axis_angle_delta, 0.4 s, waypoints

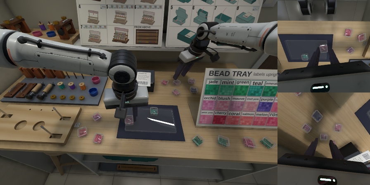R 677 -224 67, 20 12 -97, -51 86 0, 51. L 400 42 69, 9 1 -100, -11 99 0, 34. Base. Camera 150 1 482, 69 1 -72, 1 -100 0

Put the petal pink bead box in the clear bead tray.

right position: 0.0 0.0 0.0; rotation: -0.41 -0.83 0.37 0.1
left position: -0.3 -0.1 -0.9; rotation: 0.00 0.05 -1.00 8.7; gripper: 2.8
base: 0.0 0.0 0.0
